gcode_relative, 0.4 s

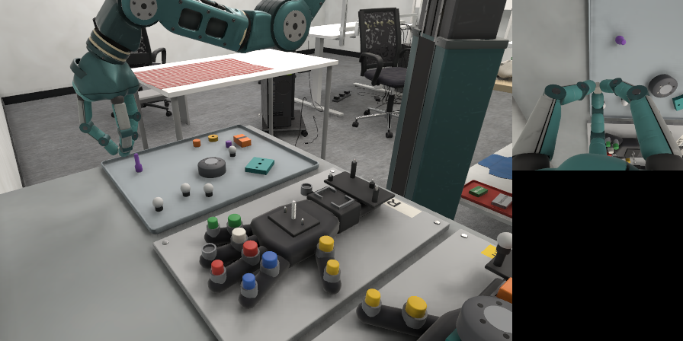R 519 325 92, 0 0 -100, -97 -26 0, 7, tips 0 -12 152, 11 6 152, -10 6 152. Base. Camera 211 845 332, 12 -88 -47, -99 -12 -3

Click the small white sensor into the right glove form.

G91 G1 X-61.1 Y72.0 Z9.3 A-0.3 B0.2 C3.4 S5.9
